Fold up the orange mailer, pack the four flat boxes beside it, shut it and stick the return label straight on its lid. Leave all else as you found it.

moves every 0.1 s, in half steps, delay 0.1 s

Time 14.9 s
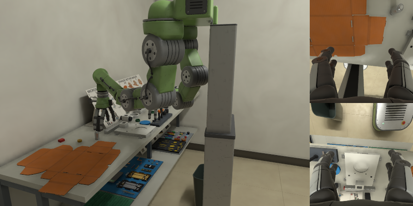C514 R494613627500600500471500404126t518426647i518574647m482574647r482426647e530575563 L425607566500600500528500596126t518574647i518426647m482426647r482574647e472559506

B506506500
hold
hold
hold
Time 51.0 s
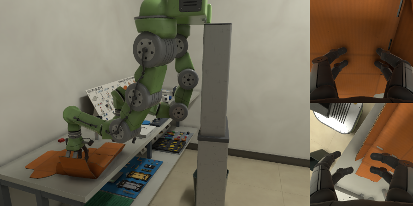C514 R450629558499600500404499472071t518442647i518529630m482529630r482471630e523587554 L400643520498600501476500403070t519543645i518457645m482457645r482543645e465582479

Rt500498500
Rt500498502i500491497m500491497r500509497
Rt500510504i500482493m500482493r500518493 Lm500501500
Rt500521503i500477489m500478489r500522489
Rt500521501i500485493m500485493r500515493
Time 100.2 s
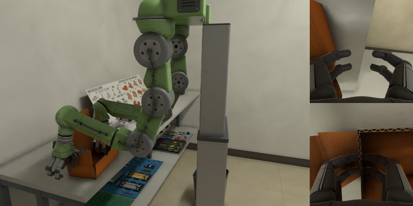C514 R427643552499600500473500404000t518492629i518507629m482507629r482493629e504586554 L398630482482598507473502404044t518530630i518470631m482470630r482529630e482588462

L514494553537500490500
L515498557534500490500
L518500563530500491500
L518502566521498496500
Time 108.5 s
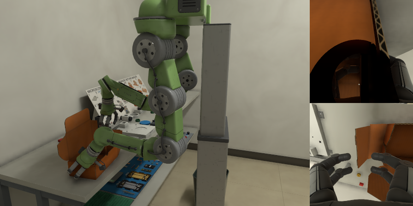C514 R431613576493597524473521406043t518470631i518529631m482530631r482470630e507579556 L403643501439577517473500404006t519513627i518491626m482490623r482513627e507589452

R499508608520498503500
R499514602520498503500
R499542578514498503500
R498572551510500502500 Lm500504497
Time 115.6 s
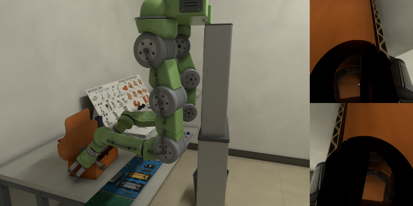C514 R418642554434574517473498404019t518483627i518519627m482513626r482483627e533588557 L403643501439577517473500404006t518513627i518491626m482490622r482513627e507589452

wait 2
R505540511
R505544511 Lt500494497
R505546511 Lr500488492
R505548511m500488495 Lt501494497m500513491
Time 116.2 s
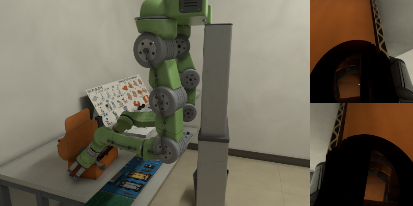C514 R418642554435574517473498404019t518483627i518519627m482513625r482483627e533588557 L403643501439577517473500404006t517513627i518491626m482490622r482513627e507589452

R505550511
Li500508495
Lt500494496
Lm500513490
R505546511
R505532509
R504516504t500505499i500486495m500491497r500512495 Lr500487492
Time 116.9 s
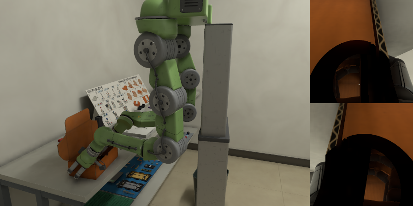C514 R418642554435574517473498404019t518483627i518519627m482513625r482483627e533588557 L403643501439577517473500404005t518513627i518491626m482490622r482513627e507590452

R503506503t500502499i500495498m500497499r500505498
R501500501t500499500i500502500m500501500r500499500
R500500500t500498500m500502500
Rt500501502i500499501m500502503r500500502
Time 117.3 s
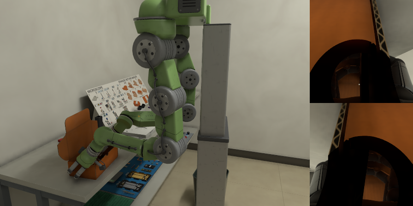C514 R418641554436575517473499404019t518483627i518518628m482513626r482483627e533588557 L403643502439577517473500404005t518513627i518491626m482490622r482513627e507590452

R499502501501500501500t500507500i500490498m500493500r500509498
R500502506499500501500t500512496i500482492m500485494r500517493
R498502507496500501500t500513493i500478488m500483490r500519489
R498500507493500501500m500483490r500517490 Lm500513490
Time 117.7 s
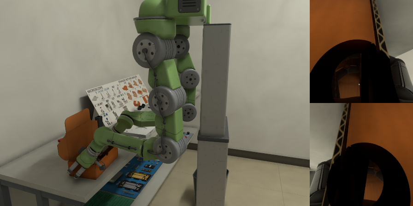C514 R418641555435574517473498404007t518488628i518511627m482510627r482488627e534588557 L403643502439577517473500404005t518513627i518491626m482490622r482513627e507589452

R498498504493500501500t500512494i500486493m500483491r500517491
R498498504494500503500i500488494 Lr500486492
Ri500487494m500482490 Lr500486492
Rt500511493 Li500508494r500486491
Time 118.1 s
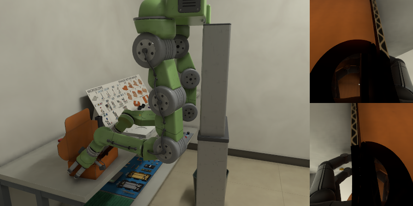C514 R419641555434574513473494404005t518489629i518510627m482511628r482490628e536588557 L403643502439577518473500404005t518513627i518491626m482490622r482513627e507589452

Rt500510493i500487493m500483489r500514490
Ri500488493m500484490r500513491 Lm500514489
Rt500509494i500489494m500485491r500512492
Ri500490495
Rt500508494r500511492
Ri500491495
Ri500491496r500510493
R496512501506502497500 Lr500485491
R496522501511502498500t500506496i500493497m500488494r500508495 Lt501494496
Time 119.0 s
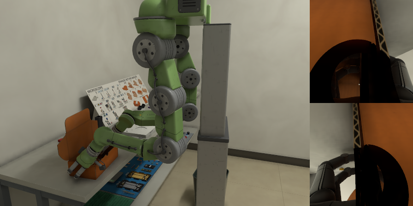C514 R419641555434574515473496404005t518490628i518510628m482511628r482490628e535588557 L403643502439577517473500404005t518513627i518491626m482490622r482513627e507589452

R497526500509502497500t500502499i500497499m500496499r500503499
R499532501t500499501i500500501m500501501r500500501
R499534501t500498501i500501501m500502501r500499501 Lt499493495
R499536501t500498501i500502501 Lt499498501i500502501m500503503r500493499
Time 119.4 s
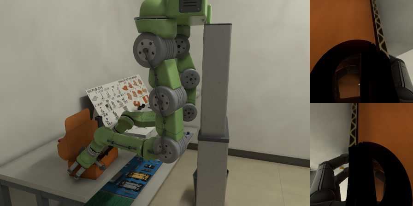C514 R419642555436575517473499404007t518488629i518511628m482511629r482488629e534588557 L403643502439577517473500404006t520513627i518491626m482490622r482513627e507589452

Ri500501500m500502500 Lt499499502i500501502m500498506r500497501
Rm500501500
R497530506r500500499 Lt500500501i500500501m500496504r500499501
Lt500501501i500499501m500496502r500500501
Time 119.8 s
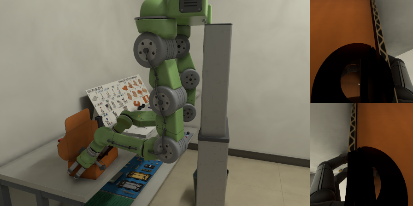C514 R419643554438577515474498403009t518487629i518512628m482513629r482487629e533588557 L403643501439577517473500404006t519513629i518491628m482489628r482513629e507589452

R497526506t500498500i500502500m500502500r500499499 L500526494
R498516504t500490500i500508501m500508501r500491500 L499514496m500501500
R498502504t500483501i500513501m500513501r500484501 L500502497t500500499i500500499m500502499r500499499
R500488503t500488502i500512502r500487502 L499488499t500500499i500499499m500501499r500500499
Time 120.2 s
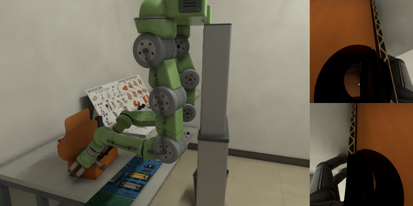C514 R419643554438577516474499404025t518477630i518518629m482519630r482479629e533588557 L404643501439577517473501404009t519515630i518490629m482487628r482514629e508590452

R500478500505502509500t500495501m500507501r500493501 L500478500t500501499i500498499m500499499r500502499
R501476501t500501500i500504501r500499501 L500474497t500502500i500497500m500497500r500502499
R506476503503500503500t500501500 L504474493t500506500i500492500m500494500r500506500
R510458502499502493500m500501500 L509460492497500494500t500511502i500486502m500488502r500512502
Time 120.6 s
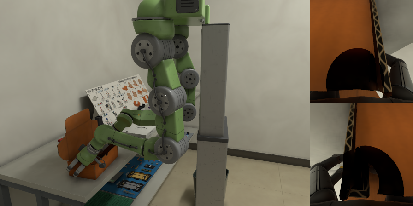C514 R419637555437576518473500404037t518473631i518526630m482526630r482473630e535588557 L404637500437576518473500404018t519519629i518485628m482484628r482518629e510589450

R514438500495502483500 L513438491494500481500t500510502i500487502m500489502r500510502
R520432501492500471500 L519430488491500470500m500492502
R527434502490500463500 L523434484490500463500m500496501
R537446507487500457500 L526446475489500459500
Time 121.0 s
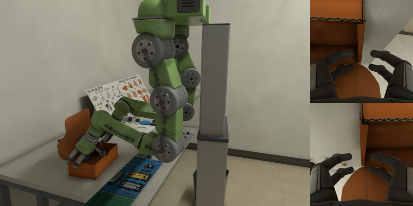C514 R424625555451586514473500404038t518473631i518526630m482527630r482473630e529587556 L408625498452587513473500404037t519527631i518474630m482474630r482526630e504589454

R542458513489500456500 L529458467487500457500i500499500r500501500
R546462514489500456500 L532464461487500454500
R546464514489500456500 L532466461487500454500
R542470513489500461500 L528470468490500460500
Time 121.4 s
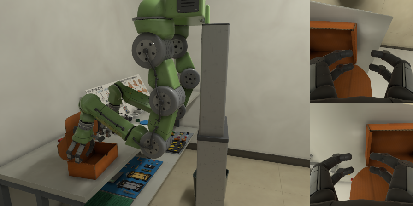C514 R435616558483598505473501404038t518473631i518526630m482527630r482473631e519583555 L416617489484599504473500404038t519527631i518474630m482474630r482527630e493587460

R535476511490500466500 L523474475491498467500
R531478510491500470500 L521478478492498471500
R520484506494500481500 L513484485495500483500
hold
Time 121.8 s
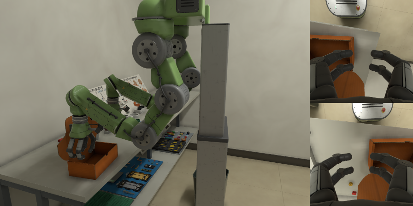C514 R440613560499600500473500404038t518473631i518526630m482527630r482473631e513576555 L419613485500600500473500404038t519527631i518473630m482474630r482527630e487579462

hold
hold
L501500499
hold
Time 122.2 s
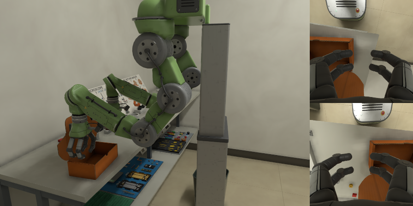C514 R440613560500600500473500404038t518473631i518526630m482527630r482473631e513576555 L419613485500600500473500404038t519527631i518473630m482474630r482527630e487578462

R504500499
R507498499
hold
hold
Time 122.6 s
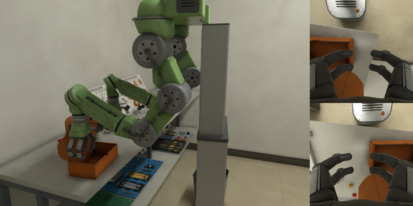C514 R441613560500600500473500404038t518473631i518526630m482527630r482473631e513576555 L420613485500600500473500404038t519527631i518473630m482474630r482527630e487578462

R500500500
hold
Lt500502501i500497502m500497502r500503502
Lt500517508i500482510m500481510r500518510
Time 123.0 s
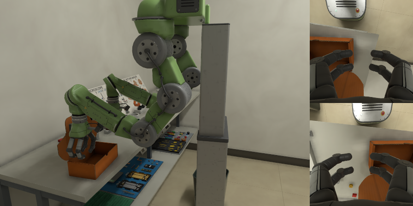C514 R441613560500600500473500404038t518473631i518526630m482527630r482473631e513576555 L419613485500600500473500404039t519528631i518473631m482473631r482527631e487578462

Lt500543508i500454511m500454511r500546511
Lt500558499i500437500m500436500r500563500
Lt500555488i500446490m500446490r500554490
hold
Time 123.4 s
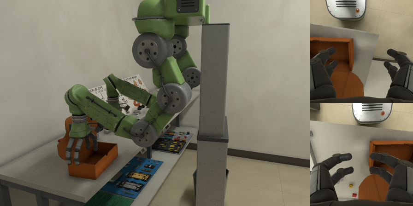C514 R441613560500600500473500404038t518473631i518526630m482527630r482473631e513576555 L420613485500600500473500404126t519586635i518413638m482412638r482588638e487578462

Li500485491m500486491r500515491
hold
hold
Rt500498501i500503502m500503502r500497502
Rt500484507i500518509m500518509r500482509 Lm500498499
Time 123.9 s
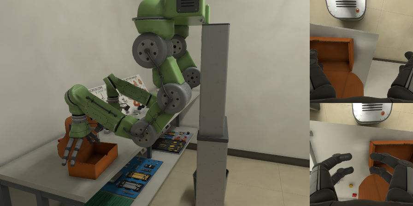C514 R441613560500600500473500404039t518472631i518527631m482527631r482473631e513576555 L419613485500600500473500404126t519600627i518398629m482399630r482603629e487578462

Rt500457509i500546511m500546511r500454511
Rt500441500i500564500m500563500r500437500
Rt500445489i500554490m500554490r500446490
Rt500467487m500531488
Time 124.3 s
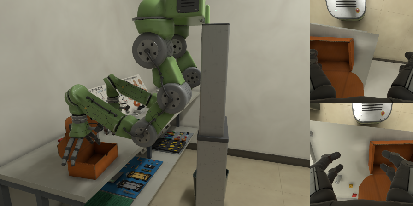C514 R441613560500600500473500404126t518422638i518580641m482579640r482421641e513576555 L419613485500600500473500404126t519601627i518398629m482397629r482603629e487578462

Rt500486492i500515491m500515491r500485491
hold
hold
R501496510i500500499m500501499e501486501 L512496522t500496503i500505503m500506503r500494503e500502500
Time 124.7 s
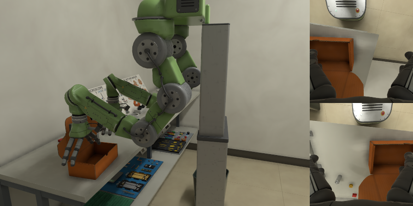C514 R441613560500600500473500404126t518400628i518603629m482601629r482398629e513576555 L419613485500600500473500404126t519601627i518398629m482397629r482603629e487578462

R499492523i500499500r500501500 L523492545500498500500t500495504i500507506m500507506r500493506
R499490531501498501500 L529488558t500498502i500502502m500501501r500499501
R500492530 L529490558501498499500t500497502i500505503m500504503r500496503
R501492521 L521492540t500491505i500514508m500514508r500486508
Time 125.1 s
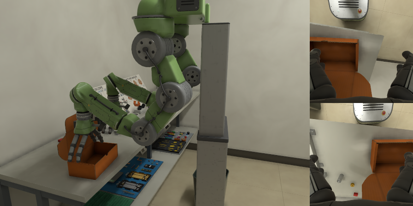C514 R440611565500600500474500403126t518399627i518600630m482600630r482401631e513573556 L425611496500600500474500403126t519597630i518403633m482402632r482598632e488576463

R501494513 L512496519t499500500i500500499m500501499r500499499
R500496506 L505498506t500497502i500503502m500502501r500498501
Lt500505497i500492495m500493495r500507495
R501498499500498500500
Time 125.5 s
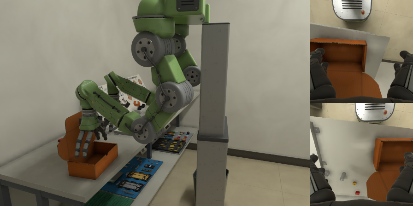C514 R440611567500600500474500403126t518399627i518600630m482600630r482401631e512573556 L426611499501600500474500403126t519593633i518407635m482407635r482593635e488576463

hold
hold
Lm500499499
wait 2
L503498497
hold
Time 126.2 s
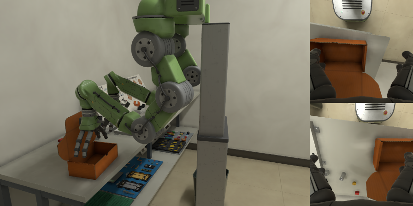C514 R440611567500600500475500403126t518399627i518600630m482600630r482401631e512573556 L426611498501600500474500403126t519597630i518403632m482404632r482596632e488576463

hold
hold
B499499500
B496496499
B492491499
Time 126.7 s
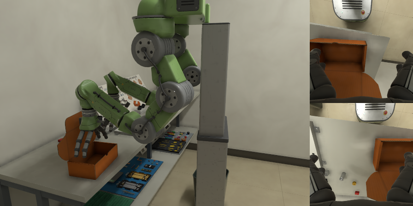C514 R440611567500600500475500403126t518399627i518600630m482600630r482401631e513573556 L426611498501600500474501403126t519597630i518403632m482404632r482596632e489576463

B488487498
B484482498
B480477497
B476473496
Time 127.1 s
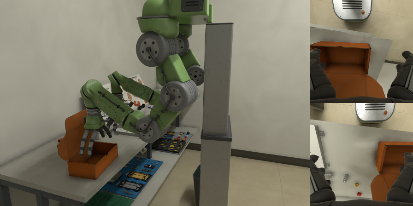C514 R448610572500600500474500403126t518399627i518600630m482600630r482401631e522572562 L433611503501600501474501403126t519597630i518403632m482404632r482596632e497576469

R503500503 B472470495
B469466495
B466462495
B463459495
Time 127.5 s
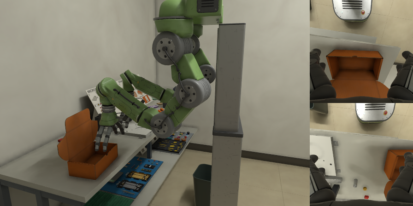C514 R464611583500600500473500404126t518399627i518600630m482600630r482401631e539573572 L448611515501600500472501404126t519597630i518403632m482404632r482596632e513576480

B460456494
B458453494
B455450493
B453449493
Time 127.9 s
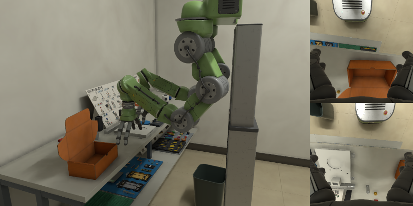C514 R490611601500600500471500404126t518399627i518600630m482600630r482401631e562573587 L474611532501600500471501404126t519597630i518403632m482404632r482596632e535576494

B452448492
B451446492
B450445492
B450444493
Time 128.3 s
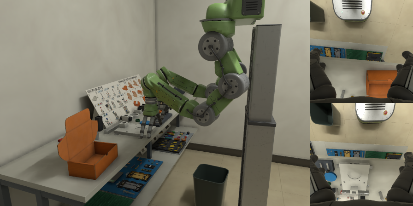C514 R515611616500600500469500405126t518399627i518600630m482600630r482401631e590573602 L497611548501600500469501405126t519597630i518403632m482404632r482596632e560576511

B450444493
B450444492
B450446492
B451446493
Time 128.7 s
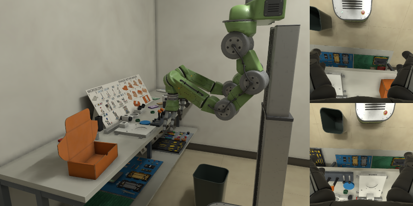C514 R545611634500600500467500406126t518399627i518600630m482600630r482401631e619573618 L525611567501600500466500406126t519597630i518403632m482404632r482596632e587576528

B453448493
B454449493
B456452493
B458454494
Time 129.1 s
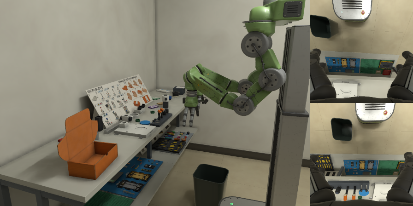C514 R573611650500600500465500406126t518399627i518600630m482600630r482401631e646573632 L552611583501600500465500407126t519597630i518403632m482404632r482596632e613576542

B461457494
L500500497 B463459494
B467463495
B470467495
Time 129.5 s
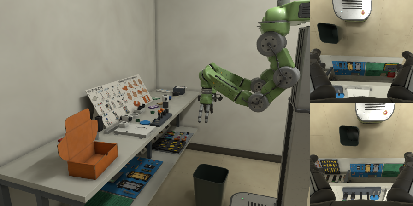C514 R596611662500600500463500407126t518399627i518600630m482600630r482401631e668573643 L574610596501600500463500407126t519597630i518403632m482404632r482596632e633576554

B473471496
B477474496
B481479497
B485483498
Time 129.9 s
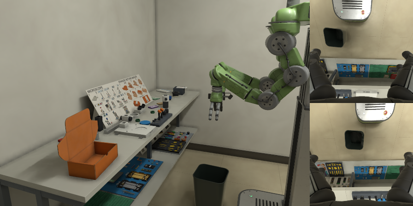C514 R612610670500600500462500407126t518399627i518600630m482600630r482401631e682573650 L589610604500600500462500408126t519597630i518403632m482404632r482596632e646576561

B489488499
B493492499
hold
B500497500
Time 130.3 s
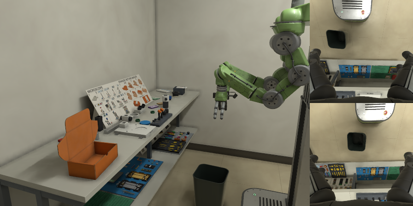C514 R618611673500600500462500408126t518399627i518600630m482600630r482401631e687573652 L594610607500600500461500408126t519597630i518403632m482404632r482596632e651576563

B501493500
B501486500
B502479500
B502473500
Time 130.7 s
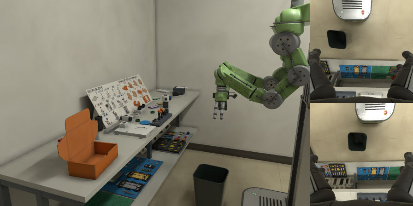C514 R618610676500600500462501408126t518399627i518600630m482600630r482401631e689573657 L594611610501600501461501408126t519597630i518403632m482404632r482596632e652576568

B503468500
B503463500
B504459500
B504455499
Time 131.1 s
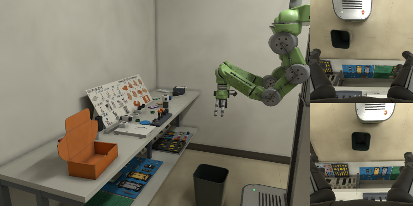C514 R623611690500600500462500408126t518399627i518600630m482600630r482401631e693573672 L599611624501600500461501408126t519597630i518403632m482404632r482596632e657576583

B504450499
B504446500
B505442500
B506439499
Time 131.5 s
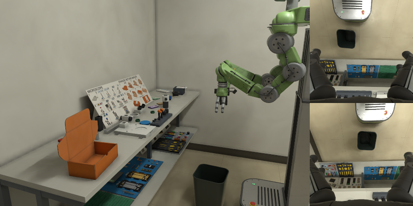C514 R629611711500600500462500408126t518399627i518600630m482600630r482401631e700573693 L606611645501600500461501408126t519597630i518403632m482404632r482596632e664576604

B506437499
B506435500
B506433500
B506431500
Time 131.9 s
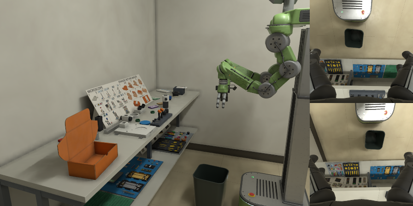C514 R638611738500600500462500408126t518399627i518600630m482600630r482401631e709573720 L614611671501600500461500408126t519597630i518403632m482404632r482596632e672576631

B505431499
B505431499
B506431499
B506433500
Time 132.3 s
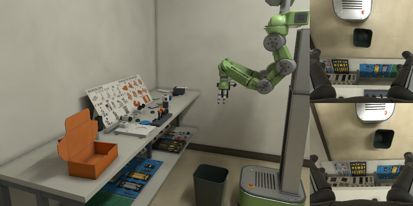C514 R647611766500600500461500408126t518399627i518600630m482600630r482401631e718573748 L624611700501600500461500408126t519597630i518403632m482404632r482596632e681576659

B506434500
B506436500
B506438499
B505442499
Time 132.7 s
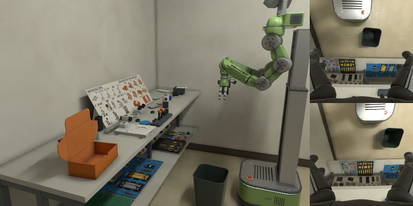C514 R656611793500600500461500408126t518399627i518600630m482600630r482401631e726573774 L632611727501600500461500408126t519597630i518403632m482404632r482596632e689576686

B504445500
B504448500
B504452500
B504457499
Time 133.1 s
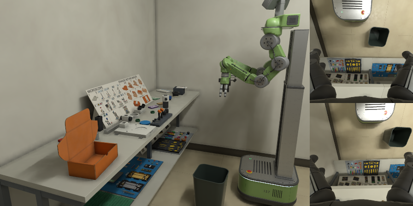C514 R664611818500600500461500408126t518399627i518600630m482600630r482401631e734573796 L640610752501600500461500408126t519597630i518403632m482404632r482596632e697576707

B503462500
B503467500
B503473500
B502478499
